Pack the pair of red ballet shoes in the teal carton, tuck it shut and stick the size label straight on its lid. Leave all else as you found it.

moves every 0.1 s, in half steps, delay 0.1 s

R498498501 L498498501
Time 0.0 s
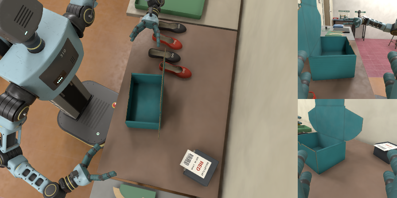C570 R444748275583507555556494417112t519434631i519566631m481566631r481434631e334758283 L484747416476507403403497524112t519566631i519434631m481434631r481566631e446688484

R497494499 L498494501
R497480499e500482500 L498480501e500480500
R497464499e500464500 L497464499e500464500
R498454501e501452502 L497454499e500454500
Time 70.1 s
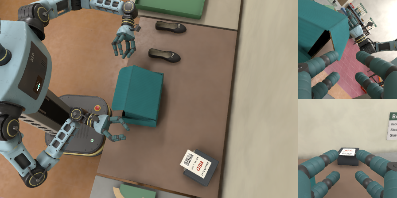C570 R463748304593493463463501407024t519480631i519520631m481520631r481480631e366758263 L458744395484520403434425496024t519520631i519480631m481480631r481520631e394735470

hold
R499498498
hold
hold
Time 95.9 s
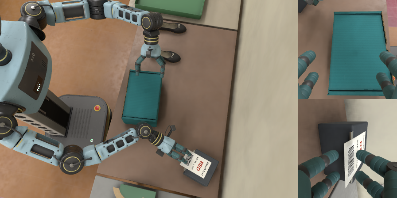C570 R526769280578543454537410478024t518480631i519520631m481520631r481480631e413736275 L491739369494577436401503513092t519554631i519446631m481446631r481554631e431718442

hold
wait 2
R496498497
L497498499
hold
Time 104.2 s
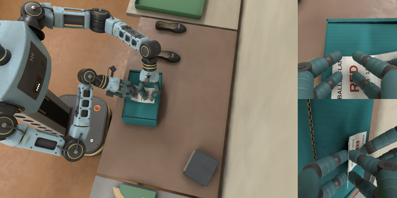C570 R469756352578561491561421497000t518496631i519508631m481507631r481495630e409746287 L488756347494577436401503513014t519515631i519485631m481485631r481514631e433725429

R500496500503502501500t500497500i500503500m500503500r500497500
R500494500t500495500i500505500m500505500r500495500
R500494500504500500500t500484500i500512500m500512500r500485500 Lr500502501
R500494500504498503500t500483499i500509500m500510500r500484500e504494491
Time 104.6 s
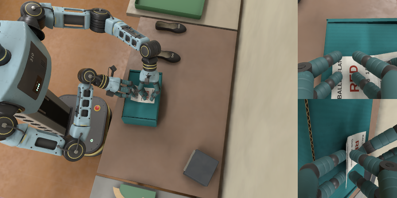C570 R469756352578562491562421495009t518488631i519514631m481513631r481488631e409746287 L488756347494577436401503513014t519515631i519485631m481485631r481514631e433725430

R497496499504490507500t500485499r500485500 Lm500501500
R494494501504484512500t500491498r500489499
R488496504502474517500t500496500i500499500m500499500r500496500
R484496504502470521500t500505500i500494499m500493499r500509499 Lm500498501r500501501
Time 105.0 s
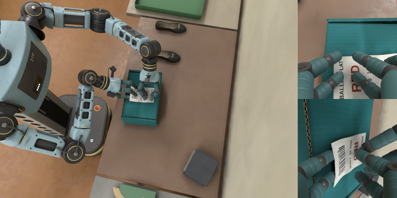C570 R469755352575567498567425499028t518475630i519519631m481519631r481473630e409745284 L488756347493577436401502513014t519515631i519485631m481488630r481516631e433725430

R482496504500468522500t500509499i500489497m500488497r500517497 Lr500500501
R483498506500470518500t501509498i500488496m500488496r500518496 Lm500496501
R485498505500476513500t501505499i500491497m500491497r500514497 Lm500495501r500498501
R487496506501484511500i500496499m500497499r500506499 Lr500496500
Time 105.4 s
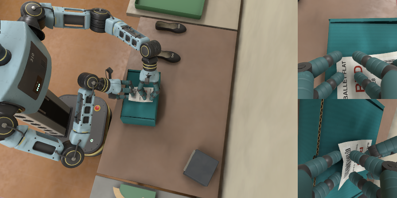C570 R466755353566575510574433512006t519486629i519508628m481507628r481489628e409744281 L488756348493577437401502513014t519515631i519485631m481487631r481519632e433725430

R492498502499492507500t500494502i500512503m500513503r500490503 Lm500495501
Ri500513504m500515504r500487504 Lm500496501r500495500
Rm500513503r500486503
Rm500505501r500489502 Lr500494499
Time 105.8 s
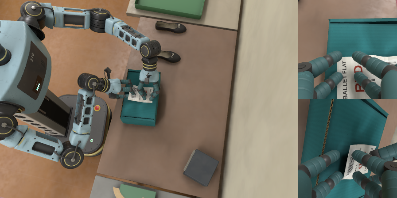C570 R466755354563576512575436515021t519480631i519518631m481520631r481482631e409744280 L488756347493577436401502513014t519515631i519485631m481485631r481519632e433725430

R497498499500500500500r500491501 Lr500493499
Rm500499500 Lr500492498
Lm500498501
Rr500496500 Lr500491498
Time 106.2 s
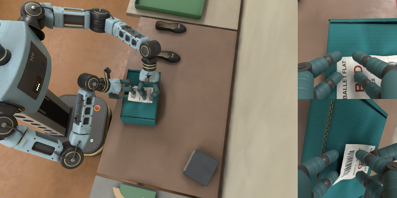C570 R465755354563576513575435515023t519480631i519520631m481520631r481476632e409744280 L488756347493577436401502513014t519515631i519485631m481484631r481518632e433725430

R496500500499498503500r500501500
R496500500499496507500r500505499 L504510498m500499501r500491497
R494502501497494513500 L505510497r500491497
R489502501496490515500r500504499 L505510497m500500501r500490497
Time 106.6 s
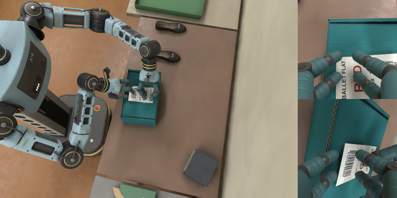C570 R464755354560579513577438517024t519480631i519520631m481520631r481478631e409744281 L488756347494577436401503513014t519515631i519485631m481485631r481512630e433725429

R486502503496488518500 L504510498r500499500
R484500504496488518500 L502508499r500505501
R487502504496492515500 L502508499
R491502504496494511500 Lm500494503r500505501
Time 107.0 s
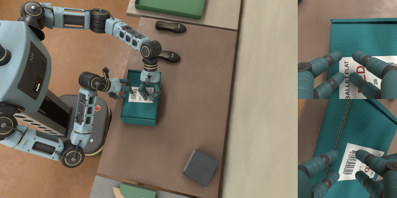C570 R462756354551585515581447524024t519480631i519520631m481520631r481480631e411743282 L489756347494577436401503513014t519515631i519485631m481489630r481511630e433725429

Lm500493503r500505501
R497500499499498503500 Lm500491503r500505502
Lr500505502
Lm500490503r500505502
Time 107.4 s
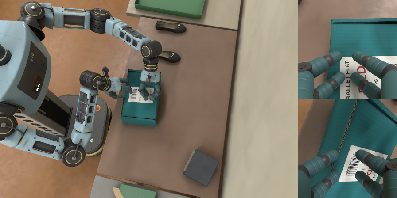C570 R461756355548586515582450526024t519480631i519520631m481520631r481480631e411742282 L489756347494577436401503513014t519515631i519485631m481489630r481513630e433725429

Lm500489503
R500500500 Lm500488503r500506502
Lm500488504
R502500499 Lm500487504r500507502
R503502501 Lm500490503
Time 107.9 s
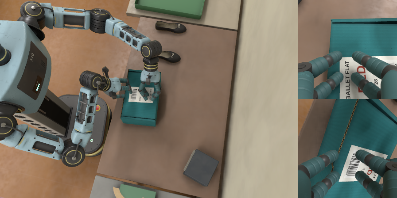C570 R461756355548586515583450526024t519480631i519520631m481520631r481480631e411742282 L489756347494577436401503513014t519515631i519485631m481486631r481513630e433725429

hold
Lr500506502
Lm500490503
hold
Lm500489503r500507502
R497494495t500488500i500512500m500512500r500488500 Lr500507503
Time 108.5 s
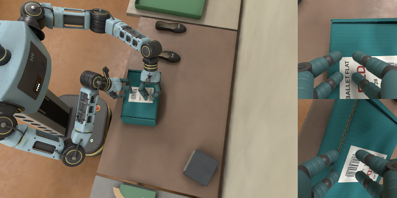C570 R461756355548586515582450526024t519480631i519520631m481520631r481480631e411742283 L489756347494577436401503513014t519515631i519485631m481486631r481514631e433725429

R496484488t500482500i500518500m500518500r500482500
R495470476501502497500 L498502501m500489503
R494458456501504493500 L499488503500498500500
R495450431503506487500 L485480505
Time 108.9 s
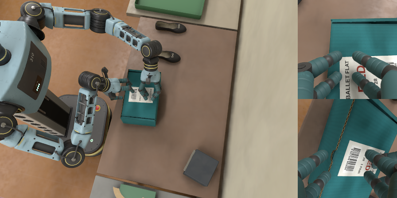C570 R461752351550586515582448525057t519463631i519536631m481536631r481463631e411742280 L489756347494577436401503513014t519515631i519485631m481481633r481518633e433725429

R497448410503508483500i500502500 L459476507m500496500r500502500e490502538
R502452392504510480500 L433486509m500505498r500497498
R508460382504512478500e444484401 L422498510m500508498r500495498
R514466377504512476500 L436510510m500507498
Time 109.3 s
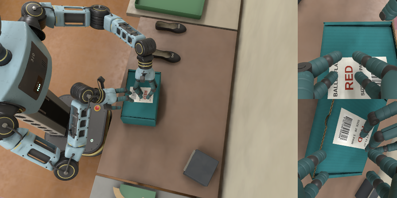C570 R462743333560579514577438519059t519462631i519537631m481538631r481462631e404740265 L480753349495577436401504512014t519515631i519485631m481480632r481518632e430727437

R520472374504512476500 L461520506499500503500m500505499
R520474380504512476500 L483524502
R520476392503510479500 L494520501
R513478415503508483500 L498514501
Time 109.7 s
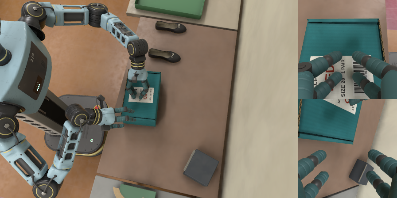C570 R466738311571569512568428512059t519462631i519537631m481538631r481462631e389736248 L476756349495577436401503512014t519515631i519485631m481485631r481516631e428729440

R508482440503506487500
R504490464500504491500 L498502501r500499500
R503496483500502496500 L496490502
L488482504
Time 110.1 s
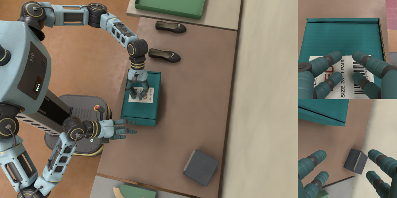C570 R468736303576564511564423509059t519462631i519537631m481538631r481462631e383732243 L475756349494577436401503512014t519515631i519485631m481485631r481515631e428729440

L471482505
L465496506
R496498502 L473510504
L487518502
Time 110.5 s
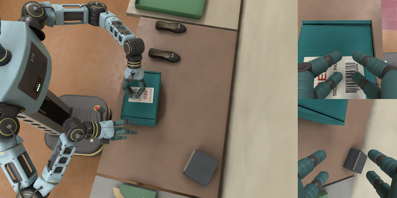C570 R468736303576564511564423509059t519462631i519537631m481538631r481462631e382732243 L471755350495577436401503512014t519515631i519485631m481485631r481515631e426730443

L496518502
L498512501
L498508501
L498500501
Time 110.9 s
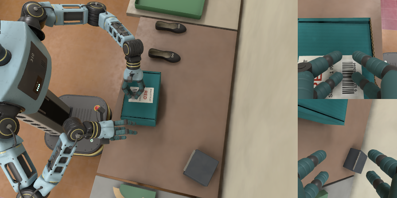C570 R468736303576564511564423509059t519462631i519537631m481538631r481462631e382732243 L471757350495576436401503512014t519515631i519485631m481485631r481515631e426730443

L498488501
L498474501r500501500
L500460500
L500464500
